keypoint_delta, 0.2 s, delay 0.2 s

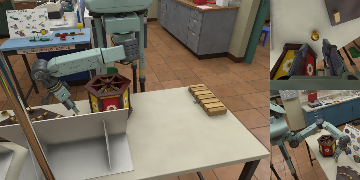R -317 564 732, 25 94 23, -69 0 73, 46. Base. Camera 644, -2 54 84, 100 3 0

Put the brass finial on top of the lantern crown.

R500538500
